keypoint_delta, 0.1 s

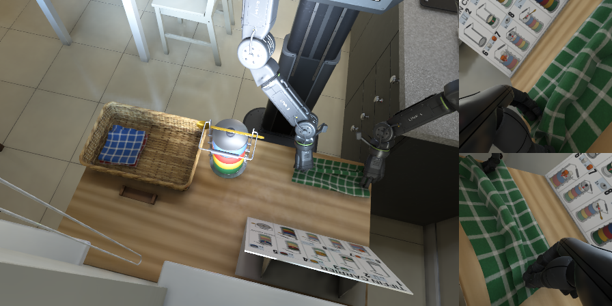R 314 1053 445, -4 98 17, 21 18 -96, 0, tips 13 38 105, 21 41 105, 6 41 106, -8 36 47, -18 35 43. L 543 1055 396, 12 99 -9, 31 5 95, 43, tips 12 -9 104, 20 -65 105, 6 -65 105, -8 -34 55, -18 -33 50. Base. Camera 1069, 4 91 42, 100 -4 0

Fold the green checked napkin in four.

R500500500t501514496i497493497m499493496r500499499l500500500 L501501501498499496500500504t501496500i500501500m500502500l500500500
